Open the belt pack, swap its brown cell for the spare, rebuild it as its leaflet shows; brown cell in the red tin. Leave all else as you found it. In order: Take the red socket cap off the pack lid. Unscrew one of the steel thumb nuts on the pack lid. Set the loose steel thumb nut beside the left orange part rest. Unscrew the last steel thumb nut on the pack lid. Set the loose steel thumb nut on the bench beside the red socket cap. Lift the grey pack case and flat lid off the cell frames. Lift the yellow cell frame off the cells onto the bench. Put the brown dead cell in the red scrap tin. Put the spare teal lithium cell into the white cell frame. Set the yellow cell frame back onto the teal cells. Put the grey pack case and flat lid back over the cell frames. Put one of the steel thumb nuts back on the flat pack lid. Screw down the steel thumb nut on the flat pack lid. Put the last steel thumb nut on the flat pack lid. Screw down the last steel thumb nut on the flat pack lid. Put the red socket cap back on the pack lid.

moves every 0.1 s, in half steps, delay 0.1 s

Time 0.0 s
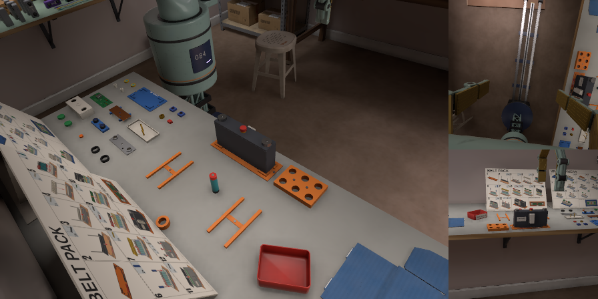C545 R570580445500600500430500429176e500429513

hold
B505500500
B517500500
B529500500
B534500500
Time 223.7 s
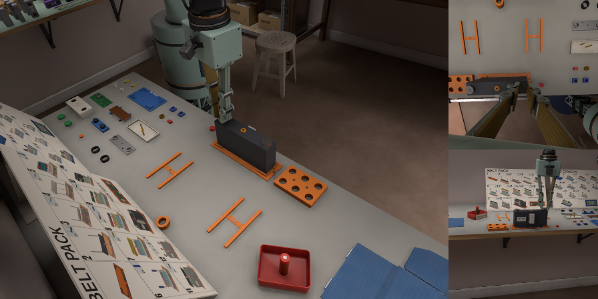C545 R486622402500600500447500585022e472439465

R500500500500578500500
R500500500500578500500
R500500500500578500500
R500500500500578500500
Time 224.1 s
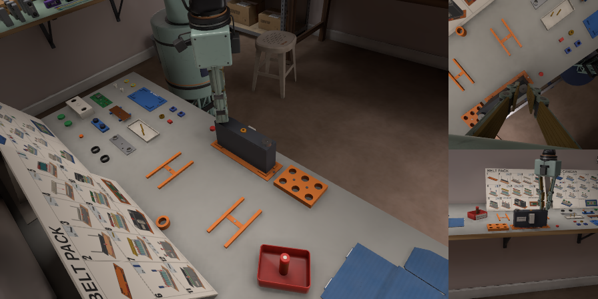C545 R486622402500600500512500599022e472439465

R500500500500578500500
R500500500500578500500
R500500500500574500500
R500500500500556500500
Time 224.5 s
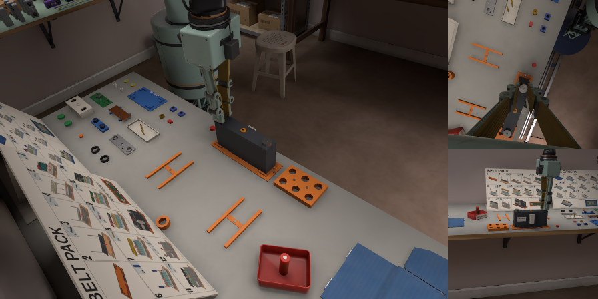C545 R486622402500600500561500579022e472439465

R500500500500536500510
R500500500500518500509
hold
hold
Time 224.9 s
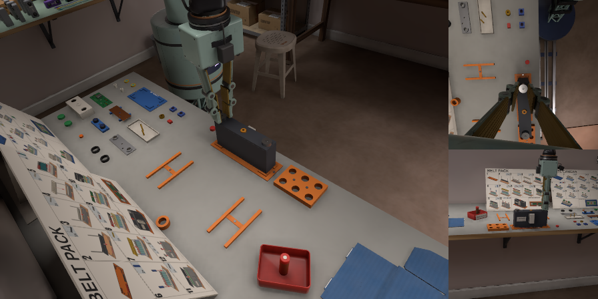C545 R486622402500600500582500557031e472439465

R500500498500494500500
R500500498500466500500
R500500500500434500500
R500500502500422500500
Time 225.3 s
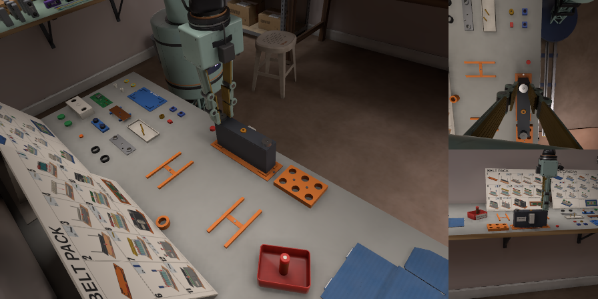C545 R486622402500600500575500566031e472439465

R500500500500420500500
R500500500500420500500
R500500500500422500500
R500500500500422500500
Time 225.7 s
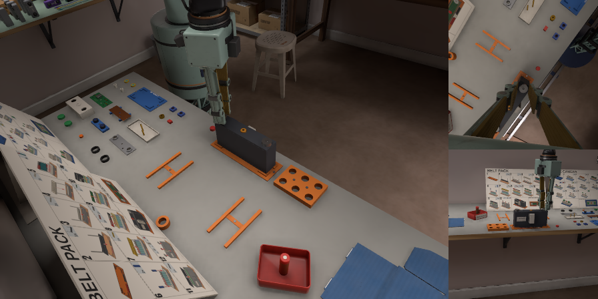C545 R486622402500600500524500597031e472439465

R500500500500420500500
R500500500500420500500
R500500500500422500500
R500500500500422500500
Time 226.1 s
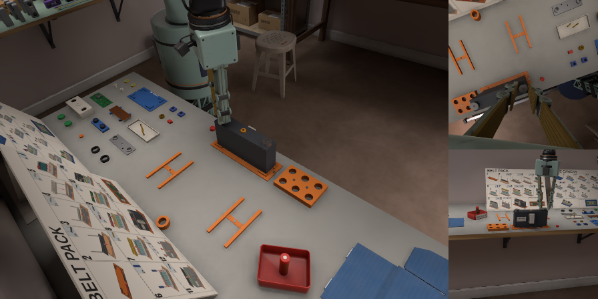C545 R486622402500600500456500590031e472439465

R500500500500422500500
R500500500500420500500
R500500500500420500500
R500500500500422500500
